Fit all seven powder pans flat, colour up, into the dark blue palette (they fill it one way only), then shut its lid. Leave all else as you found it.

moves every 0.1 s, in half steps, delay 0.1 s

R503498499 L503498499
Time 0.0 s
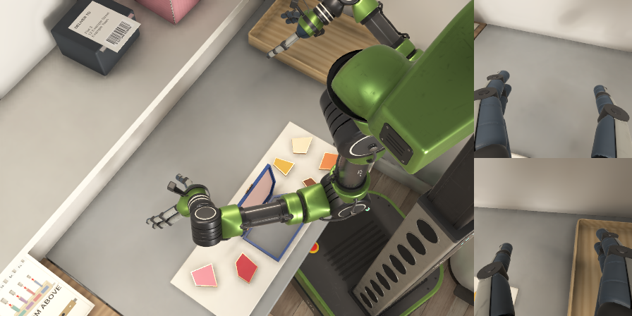C564 R523820500432570520535507594126t500425646i512574647m488574647e626809448 L444846383432568528542504591126t500575645i512426647m488426647e558811373

B495500500
B481501500
B466501500
B457502500
B459501500
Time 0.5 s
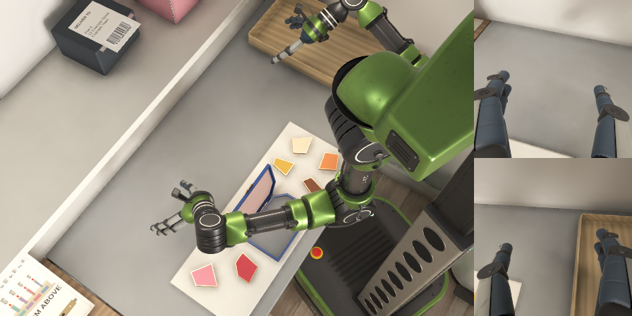C564 R526820496432571520535507594126t500425646i512574647m488574647e630809443 L447847379432568528542504591126t500575645i512426647m488426647e562811367

B471501500
hold
hold
B501500500
B499500500
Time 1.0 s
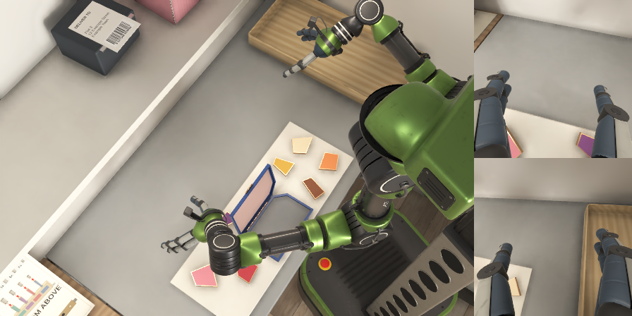C564 R533820484432570521535507594126t500425646i512574647m488574647e636809433 L455846367432568528542504591126t500575645i512426647m488426647e569811357

B497500500
B495500500
B493500500
B492500499
B493501499
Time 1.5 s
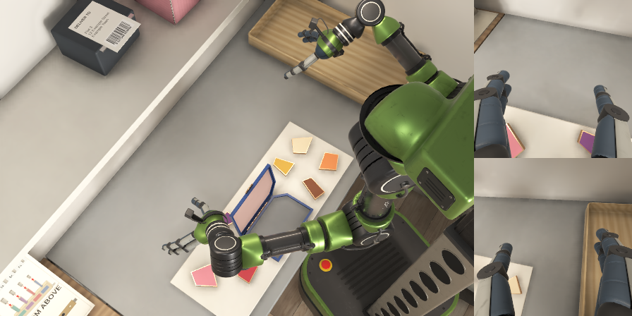C564 R535819482432570521535506594126t500425646i512574647m488574647e638809431 L456846365432568528542504591126t500575645i512426647m488426647e570811356

B493501500
B492500500
R502498497 B491500500
B490500500
B489501500
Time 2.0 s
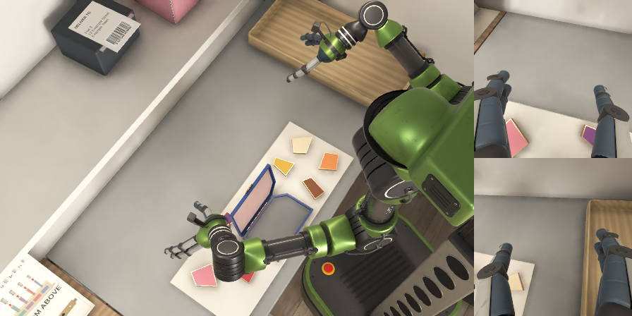C564 R536820479432570521535507593126t500425646i512574647m488574647e640809428 L458846362432568528542504591126t500575645i512426647m488426647e572811352

B489500500
B489501500
B489500500
B489501500
B489500500
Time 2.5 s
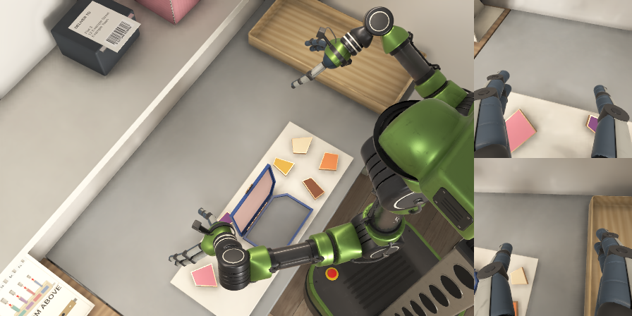C564 R539820475432570521535507593126t500425646i512574647m488574647e643809423 L461846358432568528542504591126t500575645i512426647m488426647e575811348

B489500500
B489500500
B489501500
B489501500
B489500500
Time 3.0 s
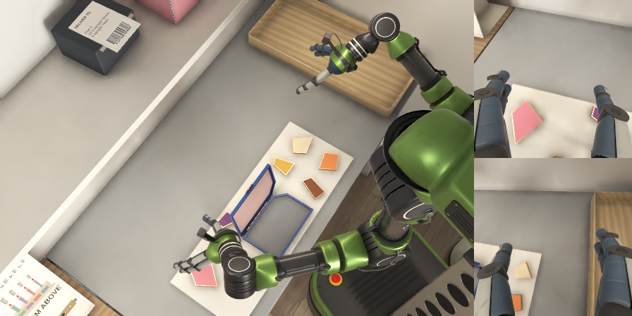C564 R543820469432570521535507593126t500425646i512574647m488574647e646809418 L464846353432568528542504591126t500575645i512426647m488426647e578811343

B490500500
B491500500
B491501500
B492500500
B493500500
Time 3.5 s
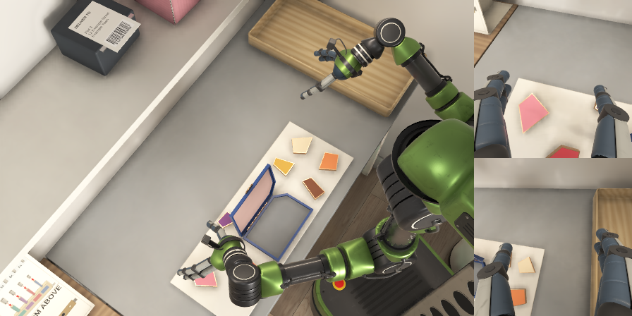C564 R545820466432570520535507593126t500425646i512574647m488574647e648809414 L467846349432568528542504591126t500575645i512426647m488426647e581811338

B494500500
B494501500
B495500500
B496500500
B497500500
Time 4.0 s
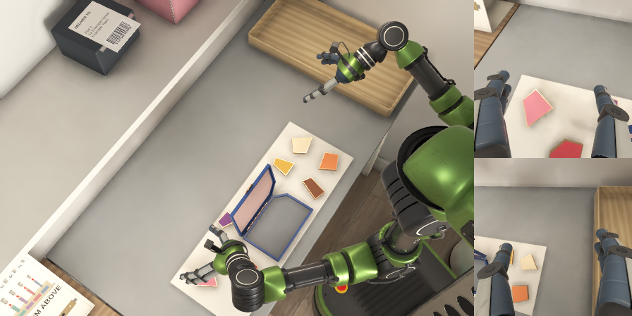C564 R547820463432570521535507593126t500425646i512574647m488574647e650809411 L468846346432568528542504591126t500575645i512426647m488426647e582811336

hold
hold
hold
hold
hold
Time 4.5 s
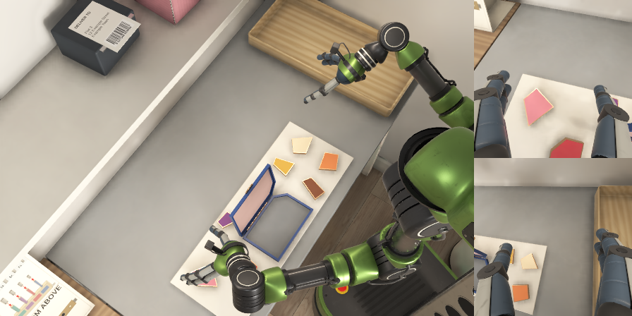C564 R547820462432570521535507593126t500425646i512574647m488574647e651809411 L469846346432568528542504591126t500575645i512426647m488426647e583811335

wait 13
R503498499
R503490499e500492500 L503490499e500492500
R503478499e500478500 L503478499e500478500
R503462499e500462500 L503460499e500462500
R503446499e499450502 L503446499e500450500
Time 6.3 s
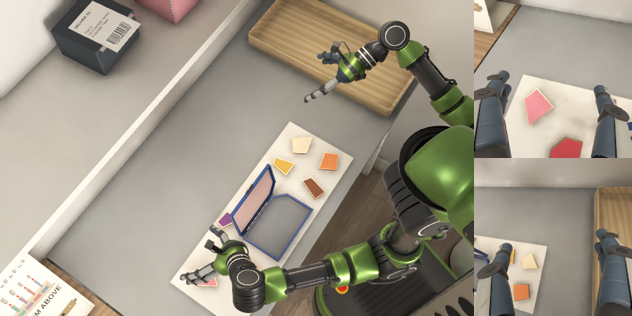C564 R547818462432570521535507593126t500425646i512574647m488574647e651808410 L469844345432568528542504591126t500575645i512426647m488426647e583810335

R503434499e496444502 L501434498e498446499
R501430498e496442502 L501432498e498444499
R501434498e498442503 L501434498e498444499
R501440498e499444502 L503438499e500444500
R503442499e499444502 L503442499e500444500
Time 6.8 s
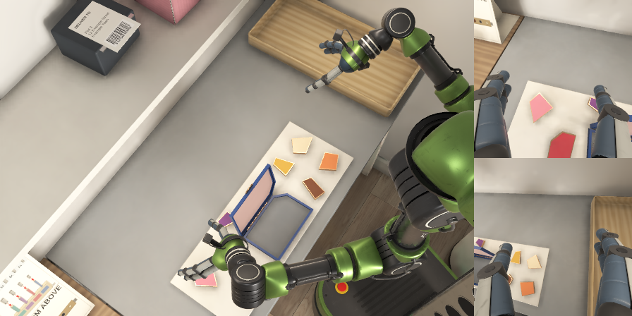C564 R547805462432570521535507593126t500425646i512574647m488574647e650797411 L469832345432568528542504591126t500575645i512426647m488426647e583799335

R503442499e499444502 L503442499e500444500
R503442499e499444502 L503442499e500444500
R503442499e500444500 L503442499e500444500
R503444499e500444500 L503444499e500444500
R503444499e500444500 L503444499e500444500
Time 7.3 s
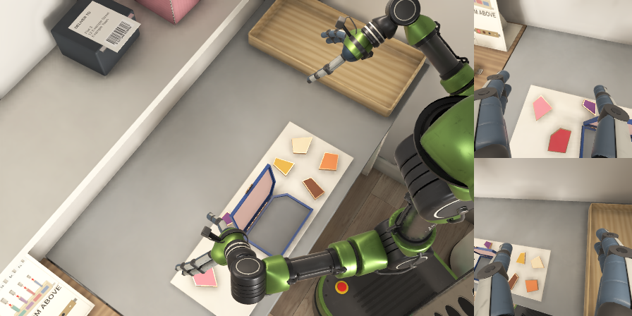C564 R547794462432570521535507593126t500425646i512574647m488574647e650786411 L469820345432568528542504591126t500575645i512426647m488426647e583788335

R503446499e500444500 L501444498e500444500
R503444499e500444500 L501444498e498444499
R503446499e500444500 L501444498e500444500
R503452499e501444498 L503452499e500444500
R501464498e502452497 L503464499e500452500
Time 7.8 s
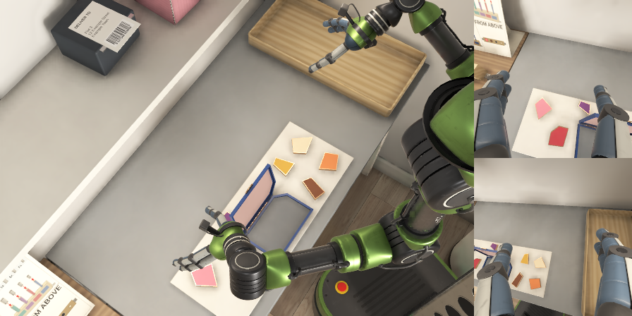C564 R547783462432570521535507593126t500425646i512574647m488574647e650775411 L469810345432568528542504591126t500575645i512426647m488426647e583777335

hold
L503490499
hold
hold
hold
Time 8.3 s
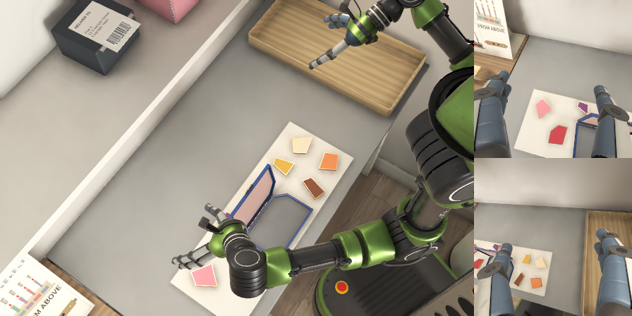C564 R547780462432570521535507593126t500425646i512574647m488574647e651769410 L469806345432568528542504591126t500575645i512426647m488426647e583771335

L503500499498500499500t500499500i500501500m500501500
L509508501491506495500t500491500i500509500m500509500
L516518500483514490500t500488500i500512500m500512500
L528536503470526484500t500489500i500511500m500511500
R503498499 L536550506460536481500t500489500i500511500m500511500
L544564508452546483500t500489500i500511500m500511500
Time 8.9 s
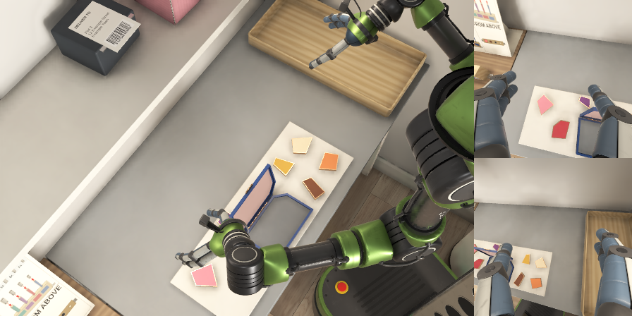C564 R547780462432570521535507593126t500425646i512574647m488574647e651769410 L471809346437573527548509588110t500564646i512437647m488437647e581771335

L549572509449554488500t500489500i500511500m500511500
L555578510448560494500t500489500i500511500m500511500
L554580512451564500500t500489500i500511500m500511500
L554580512453566504500t500497500i500502500m500502500
L553580509455566505500t500486499i500510500m500510500
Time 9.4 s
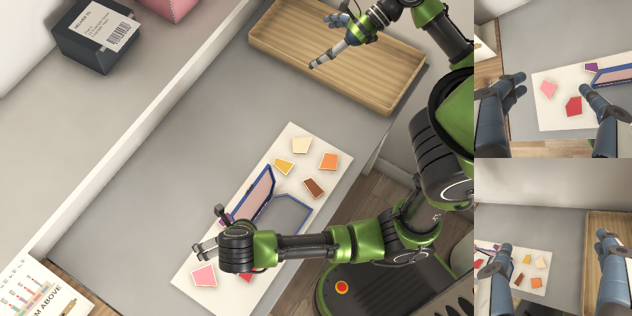C564 R547780462432570521535507593126t500425646i512574647m488574647e651769410 L480824348452585520576530558079t500549646i512453647m488453647e580771333

L549576504455566501500t500500499i500501500m500501500
L545572499456568495500t500488498i500510499m500510499
L539566493460568485500t500502500i500500499m500500499
L536564491461568479500
L532560486464566471500t500505501i500497500m500497500
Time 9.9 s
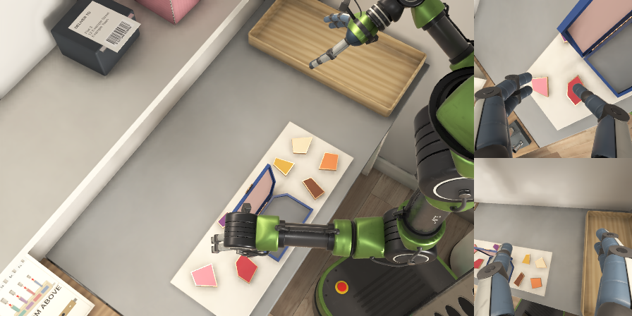C564 R547780462432570521535507593126t500425646i512574647m488574647e651769410 L490840349461591513592539506061t500539645i512461646m488461646e581771333

L528558484467564466500
L526552481472560462500
L523546481476556462500
L519536484482548468500
L514526488488536474500
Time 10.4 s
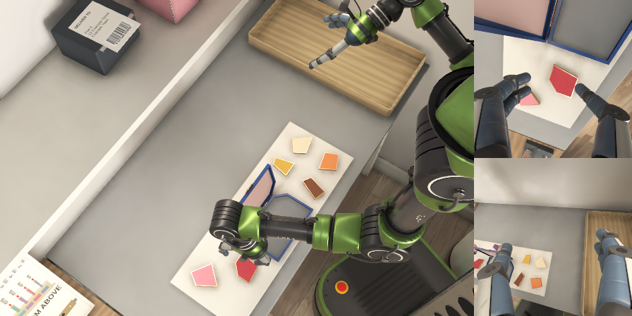C564 R547780462432570521535507593126t500425646i512574647m488574647e651769410 L496852346487599505590514459068t500543646i512458646m488458646e569771334

L510516492492522483500
hold
hold
hold
hold
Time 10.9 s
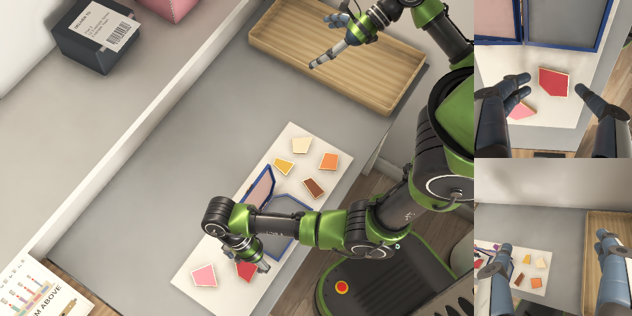C564 R547780462432570521535507593126t500425646i512574647m488574647e651769410 L498856344500600500583500444069t500543646i512458646m488458646e563770336

hold
hold
L503496499
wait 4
L503510499
L504522498
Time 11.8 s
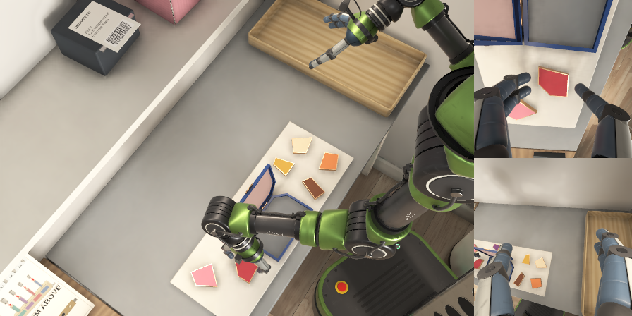C564 R547780462432570521535507593126t500425646i512574647m488574647e651769410 L498856344500600500583500444069t500543646i512458646m488458646e563770336

L504530498500502500500
L504532498
L501530498
L500526500t500496500i500504500m500504500
L500518500t500488500i500511500m500511500
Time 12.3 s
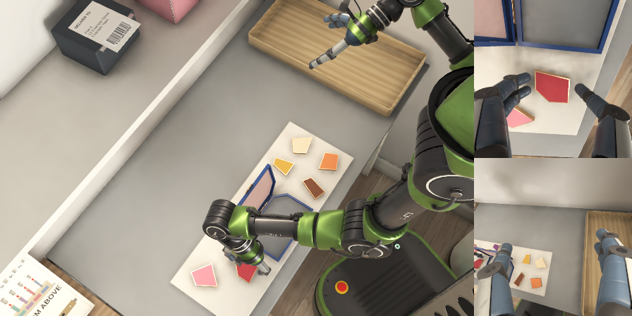C564 R547780462432570521535507593126t500425646i512574647m488574647e651769410 L498861344500600500582500443069t500543646i512458646m488458646e561770336

Lt500497499i500503500m500503500
Lt500493499i500506500m500506500
L503500499t500493499i500506500m500505500
L505484499
L507464500500506500500t500494500i500506500m500506500
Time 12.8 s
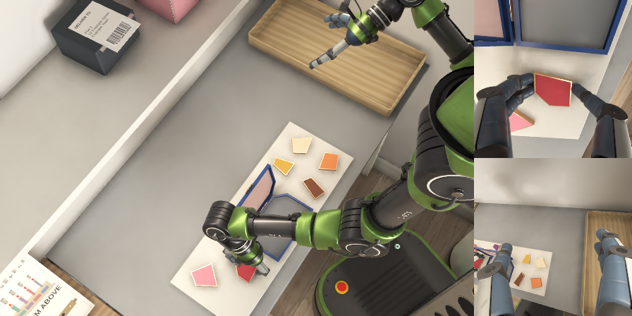C564 R547780462432570521535507593126t500425646i512574647m488574647e651769410 L498863344500600500582500443056t500537645i512463646m488464646e559770337

L514440504501528503500t500494499i500506499m500506499
L526426511500552507500t500493499m500506499
L541426525500574507500
R505498499 L553432539499584506500
L569448560496590502500
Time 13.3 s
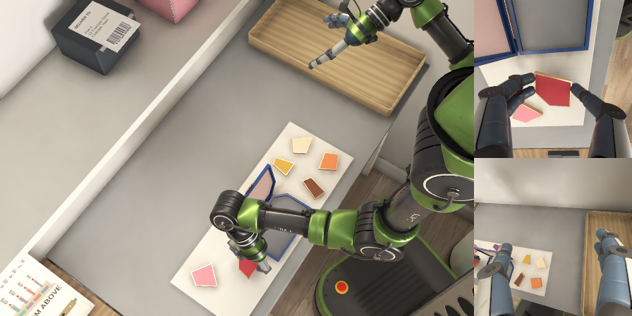C564 R547780462432570521535506593126t500425646i512574647m488574647e651769410 L500854345498600501572502431054t500536645i512465646m488465647e570771335

L579464578495592497500
L585482594494592491500
L587496602493590489500
L582512608496590488500
L572528609499590490500
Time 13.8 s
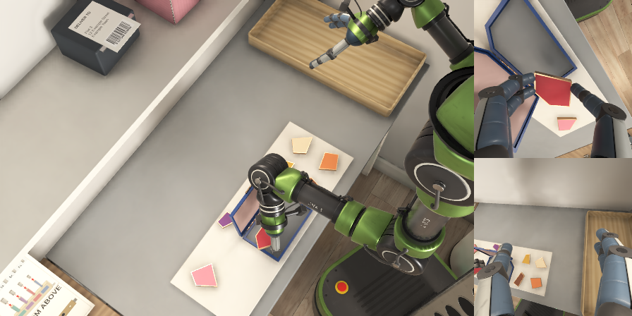C564 R547780462432570521535507593126t500425646i512574647m488574647e651769410 L515846361499600498512498401054t500536645i512465646m488465647e581771329

L555544602503588495500
L539554594507582500500
L524554573508568502500
L512546554508550502500
L505530531506530501500
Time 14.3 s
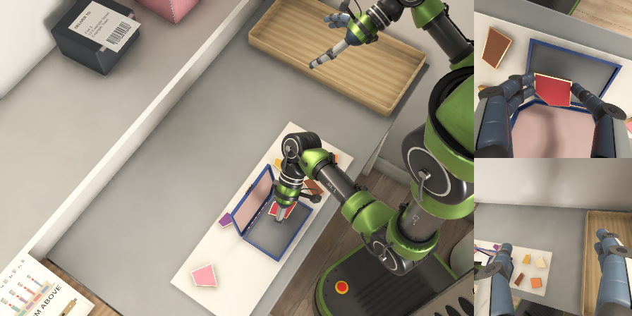C564 R547780462432570521535507593126t500425646i512574647m488574647e651769410 L525853380501600498459498409054t500536645i512465646m488465647e577771329

hold
hold
hold
hold
L500504500501500503500
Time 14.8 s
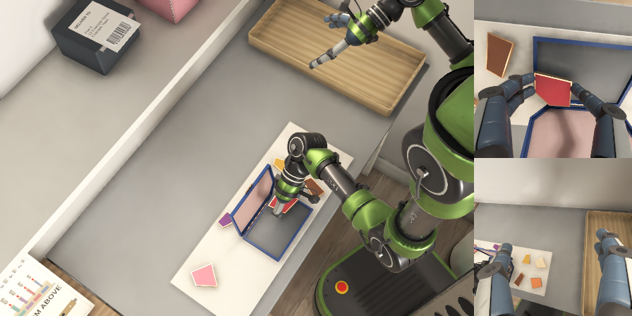C564 R547780462432570521535507593126t500425646i512574647m488574647e651769410 L526858385500600500443500418054t500536645i512465646m488465647e577771330

L497508501
L497510501
L498510499
L501510498
L501510498t500495500i500504500m500504500
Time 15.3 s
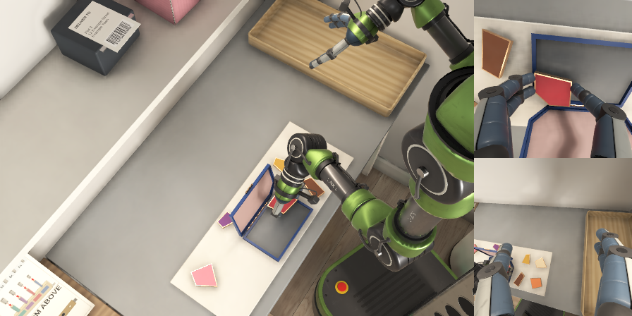C564 R547780462432570520535507593126t500425646i512574647m488574647e651769410 L525860386499600500443500418054t500536645i512465646m488465647e576771331

Lt500498500i500501500m500501500
Lt500501500i500499500m500499500
Lt500502500i500498500m500498500
Lt500502500i500498500m500498500
hold
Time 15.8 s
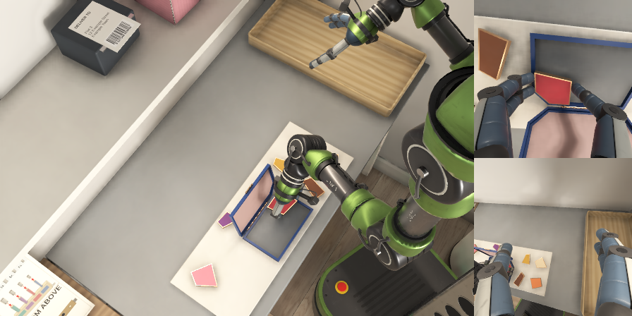C564 R547780462432570521535507593126t500425646i512574647m488574647e651769410 L525861386499600500443500418057t500538645i512463647m488464647e576771331

L502496501m500498500
L502482504t500501500m500499500
L504466516500496500500t500499500i500501500m500501500
L507468554500486500500t500496500i500503500m500504500
L511478593500472500500t500498500i500502500m500502500
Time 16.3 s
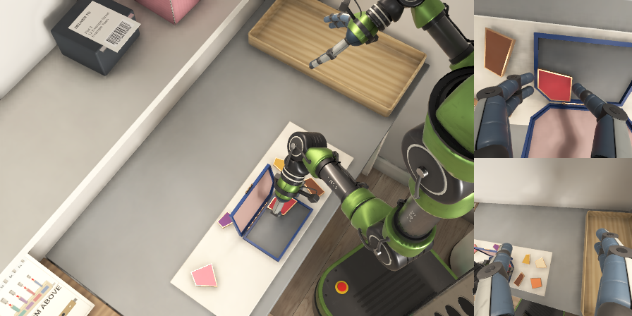C564 R547780462432570520535507593126t500425646i512574647m488574647e651769410 L525859386499600500443500417059t500539645i512462647m488462647e576771331

L514490623498458499500t500497500i500503500m500503500
L516492631498450499500t500501500i500501500m500500499
L515492614498456499500i500499500m500499500
L512494587500468500500t500501500i500499500m500499500
L509496550500482500500
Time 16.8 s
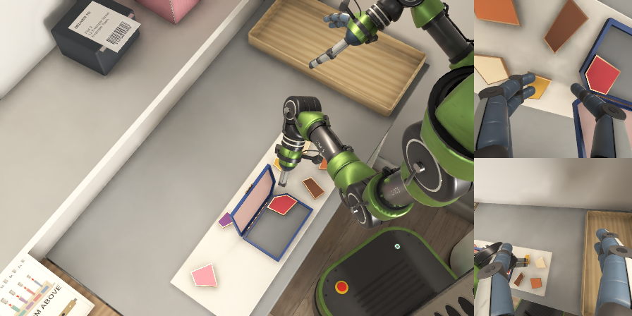C564 R547780463432570521535507593126t500425646i512574647m488574647e651769410 L527856410499600499469499405055t500537645i512465647m488465646e567769351

hold
hold
hold
hold
hold
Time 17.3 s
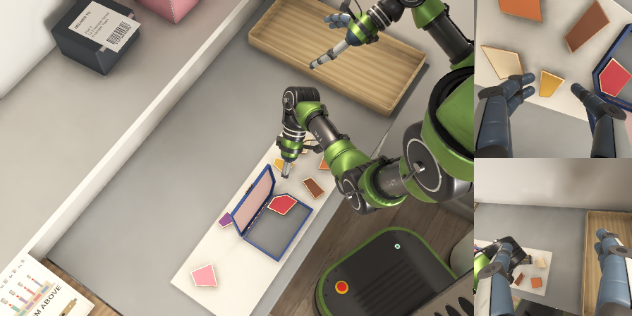C564 R547780462432570521535507593126t500425646i512574647m488574647e651769410 L528856415499600499474499403056t500537645i512464647m488464647e564767358

hold
L500514500503500499500
L500530500
L501542498
L500540500501498498500t500496500i500504500m500504500
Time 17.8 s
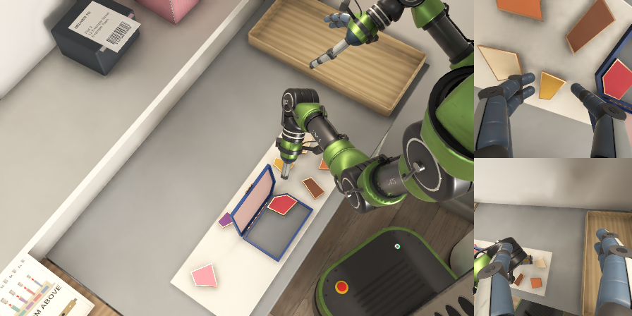C564 R547780462432570520535507593126t500425646i512574647m488574647e651769410 L528858415499600500474500403056t500537645i512464647m488464647e564767359

L500528500t500488500i500512500m500512500
Lt500497500i500503500m500503500
Lt500498500i500502500m500502500
Lt500499500i500501500m500501500
Lt500495499i500504499m500504499
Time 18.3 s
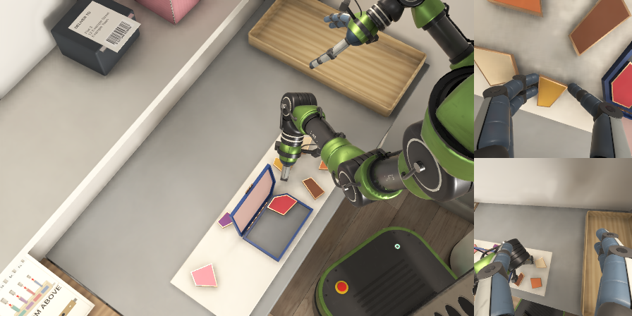C564 R547780462432570521535507593126t500425646i512574647m488574647e651769410 L528863415500600500475500403045t500532645i512470647m488469647e562766362

Lt500492499i500506499m500506499
hold
L502498497
L503480495502504501500
L507460488502510501500
L517440464503534502500
L527434430503560502500
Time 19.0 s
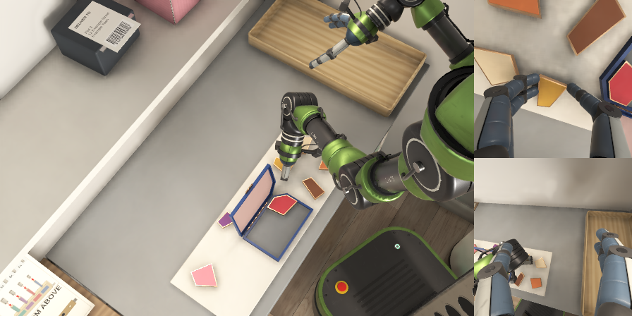C564 R547780462432570520535507593126t500425646i512574647m488574647e651769410 L528861415500600501473501404042t500530646i512472646m488470646e564767360

L516440393502580501500
L495452366500588500500
L468466352498588499500
L453476350497586498500
L446488355497588498500
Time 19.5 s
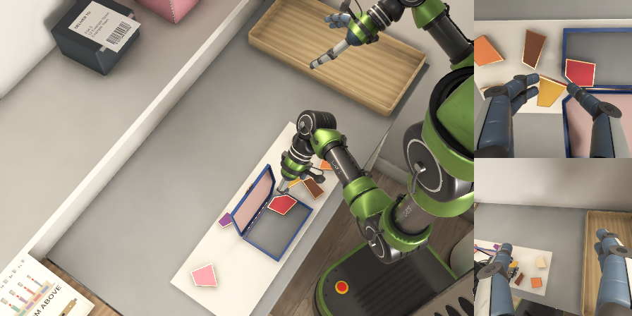C564 R547779462432570520535507594126t500425646i512574647m488574647e651769410 L530851398501600502436502423042t500530646i512472646m488470646e576771331

L444496365497592498500
L451510388499598502500
L459520417501600503500
L473534453503600507500
L481540481505594508500
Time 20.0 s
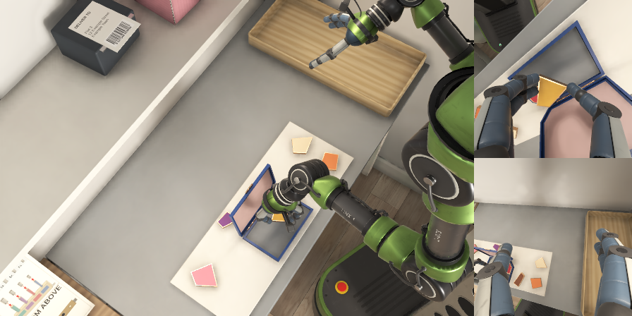C564 R547780462432570520535507594126t500425646i512574647m488574647e651769411 L519850370505600499402505483042t500530646i512472646m488470646e593768315

L488540500504578509500
L492532509504560509500
L498520508503538507500
L500510504
hold
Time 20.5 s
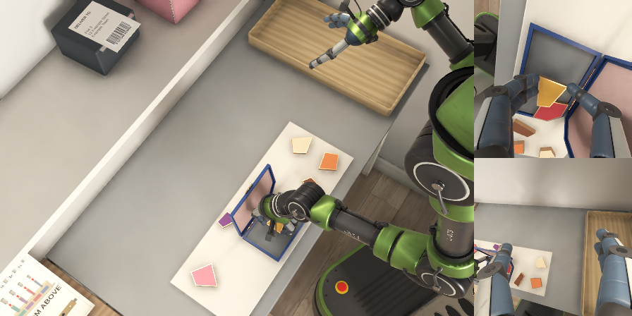C564 R547780462432570520535507593126t500425646i512574647m488574647e651769411 L517857369500600500406500535042t500530646i512472646m488470646e598767317

hold
hold
hold
L501504498500502500500
L501508498500504500500
L501514498
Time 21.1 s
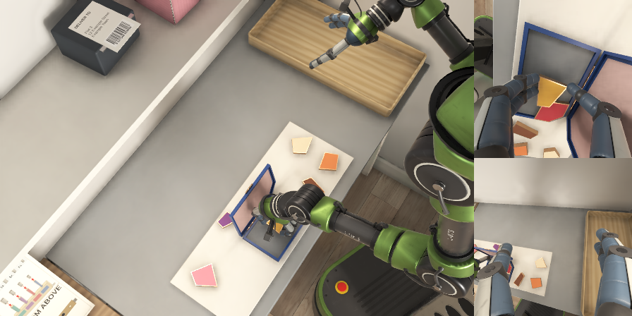C564 R547780462432570520535507593126t500425646i512574647m488574647e651769410 L517858369500600500407500538042t500530646i512472646m488470646e598767317

L501514498
L501516498
L501514498t500495499i500504500m500504500
L501510498t500498500i500501500m500501500
Lt500501500i500499500m500499500
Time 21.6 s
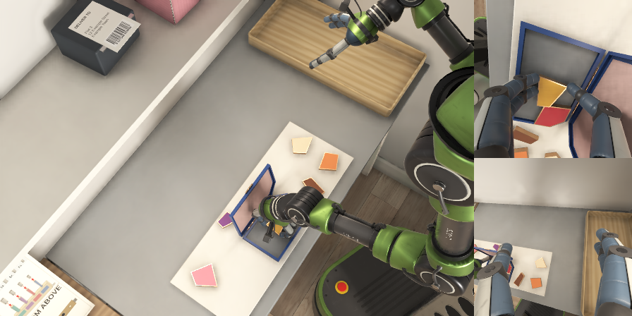C564 R547780462432570521535507593126t500425646i512574647m488574647e651769410 L517861369500600500408500539043t500530646i512471647m488470647e597767318

Lt500502500i500498500m500498500
Lt500502500
hold
L503498499t500501500
L503484499i500498500m500498500
L505468503500502500500t500503500i500496500m500496500
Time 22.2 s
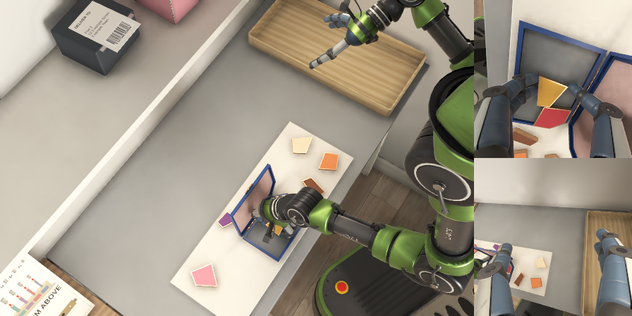C564 R547780462432570521535507593126t500425646i512574647m488574647e651769410 L516862369500600500408500539047t500533646i512470647m488468647e597767318

L523464521502508501500t500512500i500487500m500488500
L545468541503518502500t500513500i500487500m500488500
L570480566502526504500
L586488583502534504500
L594494592503540502500
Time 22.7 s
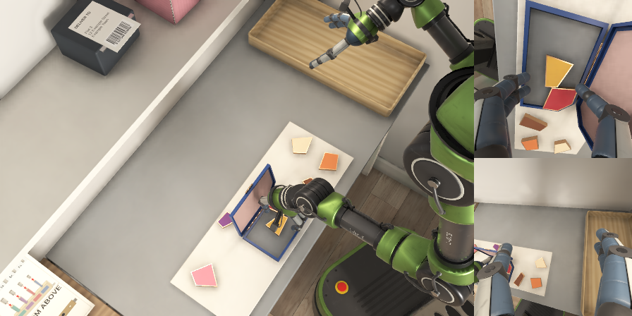C564 R547780462432570521535507593126t500425646i512574647m488574647e651769410 L523856376498600501412498548072t500545646i512457647m488456647e597766313

L594496595504544500500
L590498590501546498500
L582498580499544497500
L566498564498538496500
L551500547498532496500
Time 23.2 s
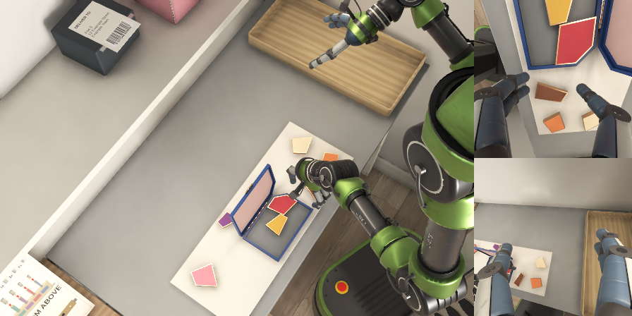C564 R547780462432570521535507593126t500425646i512574647m488574647e651769411 L540855395498600502430497572073t500546646i512456647m488456647e587767308

L532500529498520496500
hold
hold
hold
L503498499
